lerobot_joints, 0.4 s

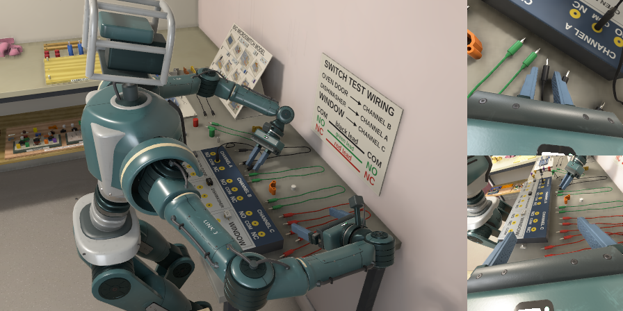R joints 64 76 -69 82 153 -93 84, 404 -327 991, -16 92 -36, 98 17 0, 110. L joints 80 25 -101 60 127 -98 54, 439 137 836, -66 -26 -70, -37 93 0, 27. Torso joints 353. Base. Camera -98 -1016 1750, 31 76 -57, 93 -35 3
{"right_j1.pos": 63.9, "right_j2.pos": 75.6, "right_j3.pos": -68.6, "right_j4.pos": 81.7, "right_j5.pos": 152.9, "right_j6.pos": -92.9, "right_j7.pos": 83.7, "right_grip.pos": 100, "left_j1.pos": 79.7, "left_j2.pos": 25.4, "left_j3.pos": -100.8, "left_j4.pos": 60.4, "left_j5.pos": 126.7, "left_j6.pos": -98.4, "left_j7.pos": 54.5, "left_grip.pos": 24, "t1.pos": 353.5, "forward.pos": 0.0, "left.pos": 0.0, "turn_left.pos": 0.0}

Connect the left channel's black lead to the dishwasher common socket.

{"right_j1.pos": 63.9, "right_j2.pos": 75.6, "right_j3.pos": -68.6, "right_j4.pos": 81.6, "right_j5.pos": 152.9, "right_j6.pos": -92.9, "right_j7.pos": 83.7, "right_grip.pos": 100, "left_j1.pos": 79.7, "left_j2.pos": 25.4, "left_j3.pos": -100.8, "left_j4.pos": 60.4, "left_j5.pos": 126.6, "left_j6.pos": -98.3, "left_j7.pos": 54.4, "left_grip.pos": 0, "t1.pos": 353.3, "forward.pos": 0.0, "left.pos": 0.0, "turn_left.pos": 0.0}
